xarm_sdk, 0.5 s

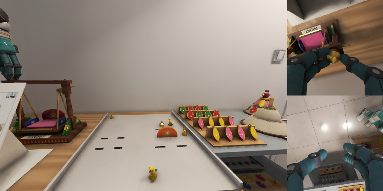R 363 -407 328, 1 1 -100, -65 76 0, 29, tips 0 -24 145, 12 23 146, -12 23 147. L 53 776 286, 0 0 -100, -49 87 0, 17, tips 0 17 145, 12 -17 146, -12 -16 146. Base. Head 46 11. Camera 173 67 284, 68 70 -20, 72 -70 0
right.set_servo_cartesian([362.7, -406.8, 327.8, 179.9, 1.0, -139.6])
right.set_gripper_position(198)
right.move_thumb(0.0, -23.7, 145.3)
right.move_index(11.5, 22.7, 146.3)
right.move_middle(-11.5, 22.9, 146.7)
left.set_servo_cartesian([52.8, 775.5, 285.6, -179.8, 0.0, -150.9])
left.set_gripper_position(114)
left.move_thumb(0.0, 17.1, 144.6)
left.move_index(11.5, -17.3, 146.1)
left.move_middle(-11.5, -16.5, 146.3)
base.move(0.0, 0.0, 0.0)
head.move(45.8, 11.5)

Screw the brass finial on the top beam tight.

right.set_servo_cartesian([362.5, -406.9, 327.4, 179.9, 1.0, -139.6])
right.set_gripper_position(201)
right.move_thumb(0.0, -23.9, 145.6)
right.move_index(11.5, 23.0, 146.4)
right.move_middle(-11.5, 23.3, 146.8)
left.set_servo_cartesian([54.7, 775.3, 285.7, -179.8, 0.1, -219.2])
left.set_gripper_position(13)
left.move_thumb(0.0, 3.2, 138.8)
left.move_index(11.5, -5.6, 142.2)
left.move_middle(-11.5, -5.0, 142.5)
base.move(0.1, 0.0, 0.0)
head.move(45.6, 11.5)
